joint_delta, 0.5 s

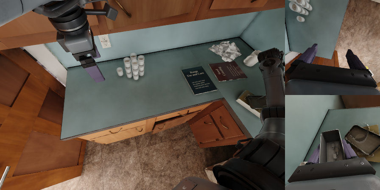R joints -18 61 48 57 -1 -90 -64, 105 -964 206, -58 -55 -60, -34 84 -43, 59. L joints 145 -11 -128 65 -67 68 -122, 505 -51 473, 2 -4 -100, -96 27 -3, 94. Torso joints 764. Base. Camera 215 -36 729, 41 -27 -87, -55 -84 0

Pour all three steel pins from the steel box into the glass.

R515461603521659490668490 B500500500
